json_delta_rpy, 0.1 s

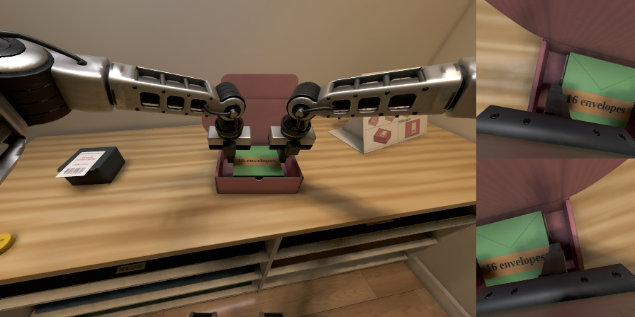R 511 -141 77, 26 -1 -97, -1 -100 1, 0. L 511 23 77, 26 1 -97, 1 -100 -1, 0. Base. Head 0 40. Camera 125 0 402, 76 0 -65, 0 -100 0

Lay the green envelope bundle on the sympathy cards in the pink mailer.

{"right": {"position": {"x": -0.4, "y": -0.3, "z": -10.2}}, "left": {"position": {"x": -0.1, "y": -0.4, "z": -9.2}}}
